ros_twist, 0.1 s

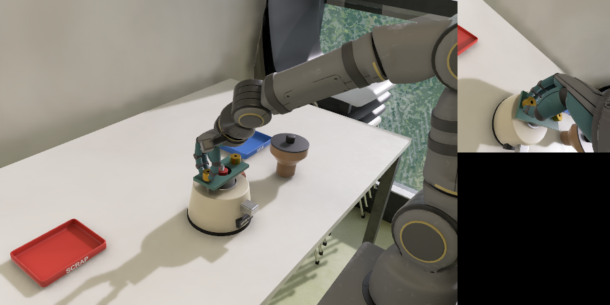R 469 40 875, 0 1 -100, 94 -35 -1, 15, tips 12 27 104, 19 54 105, 4 56 105. Base. Camera 27 594 1334, 50 -70 -50, -79 -61 6

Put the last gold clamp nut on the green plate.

twist: {linear: {x: 0.005, y: -0.003, z: 0.000}, angular: {x: 0.00, y: 0.00, z: -1.98}}
gripper: {position: 0.000}
thumb: {thumb_x: 0.000, thumb_y: 0.000, thumb_z: 0.000}
index: {index_x: 0.000, index_y: 0.000, index_z: 0.000}
middle: {middle_x: 0.000, middle_y: 0.000, middle_z: 0.000}
cmd_vel: {linear: {x: 0.000, y: 0.000}, angular: {z: 0.00}}
